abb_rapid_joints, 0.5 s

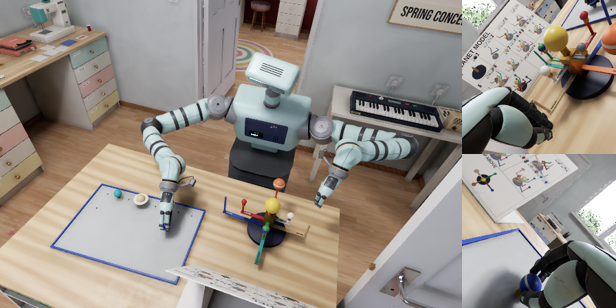R joints 67 68 -44 106 59 -65 68, 662 -231 40, 33 6 -94, 93 15 34, 22, tips 13 22 104, 20 56 105, 5 56 105. L joints 70 98 -30 131 112 -82 66, 469 256 132, 0 0 -100, -95 30 0, 0, tips 13 -35 104, 20 -42 105, 5 -41 105. Torso joints 134. Base. Camera 1153 86 888, -72 -17 -67, -28 96 7
T_ROB_R: MoveAbsJ [67.3,68.0,-43.8,105.7,59.1,-64.7,68.5], vmax, fine, tool0;
T_ROB_R: g_MoveTo 21.6;
T_ROB_R: Set_thumb [13.1,21.9,104.5];
T_ROB_R: Set_index [19.6,56.5,105.1];
T_ROB_R: Set_middle [4.7,55.7,105.1];
T_ROB_L: MoveAbsJ [69.5,98.4,-29.9,131.1,112.0,-82.2,65.6], vmax, fine, tool0;
T_ROB_L: g_MoveTo 0.0;
T_ROB_L: Set_thumb [12.7,-34.8,104.5];
T_ROB_L: Set_index [19.6,-41.7,105.2];
T_ROB_L: Set_middle [5.3,-41.0,105.0];
Set_torso [134.4];
Set_base [0.0,0.0,0.0];

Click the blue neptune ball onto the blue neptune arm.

T_ROB_R: MoveAbsJ [73.0,69.2,-42.8,109.7,65.9,-73.3,72.4], vmax, fine, tool0;
T_ROB_R: g_MoveTo 6.8;
T_ROB_R: Set_thumb [13.9,34.6,101.3];
T_ROB_R: Set_index [19.1,50.8,104.0];
T_ROB_R: Set_middle [4.6,49.3,103.1];
T_ROB_L: MoveAbsJ [69.4,98.5,-29.9,131.2,112.0,-82.1,65.5], vmax, fine, tool0;
T_ROB_L: g_MoveTo 0.3;
T_ROB_L: Set_thumb [12.8,-38.1,103.5];
T_ROB_L: Set_index [19.0,-39.7,104.4];
T_ROB_L: Set_middle [5.1,-39.5,104.2];
Set_base [0.0,0.1,0.0];
